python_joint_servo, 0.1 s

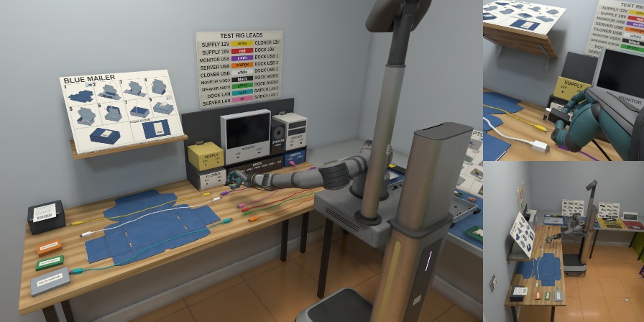R joints -105 87 -65 102 37 -20 82, 481 412 100, 51 54 -67, 84 -14 53, 3, tips 15 27 90, 16 47 92, 5 38 53. Torso joints 577. Base. Camera -615 1004 753, 78 -47 -40, -52 -85 -1
arm.servo_j([-1.836, 1.514, -1.134, 1.773, 0.646, -0.357, 1.430])
arm.gripper.move(0.003)
arm.move_thumb(0.015, 0.027, 0.090)
arm.move_index(0.016, 0.047, 0.092)
arm.move_middle(0.005, 0.038, 0.053)
torso.move(0.577)
base.move(0.000, 0.000, 0.000)

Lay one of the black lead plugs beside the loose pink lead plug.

arm.servo_j([-1.778, 1.592, -1.097, 1.596, 0.714, -0.231, 1.403])
arm.gripper.move(0.000)
arm.move_thumb(0.017, 0.044, 0.081)
arm.move_index(0.019, 0.032, 0.081)
arm.move_middle(0.005, 0.038, 0.052)
